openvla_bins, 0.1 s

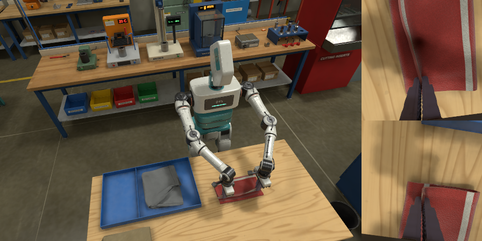R 277 481 1413, 4 71 70, -21 -68 70, 4. L 500 440 1440, 5 71 70, -21 -68 70, 4. Base. Camera 1386, -4 -71 -70

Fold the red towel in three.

128 130 126 128 128 128 18 128 130 126 128 127 129 18 128 128 128
